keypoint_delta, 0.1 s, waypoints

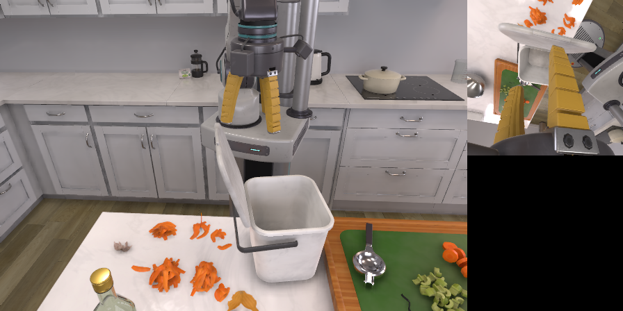R 37 241 537, 0 100 0, -52 0 85, 81. Camera 599, -1 51 86, 100 2 0

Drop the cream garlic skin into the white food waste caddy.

R416472508476501508523500494
